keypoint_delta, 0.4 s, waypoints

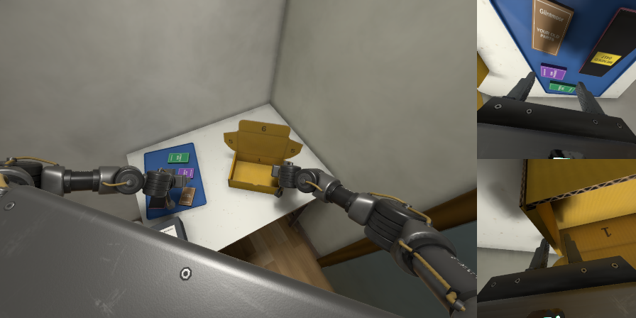R 199 766 459, 12 80 59, -98 0 19, 30. L -253 741 398, 1 85 53, -100 0 3, 80. Base. Head 18 56. Camera 825, 0 83 56, 100 0 0

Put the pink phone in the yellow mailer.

R543456489483487528466484514 L415516488487504485495505498 B500500500 E499500
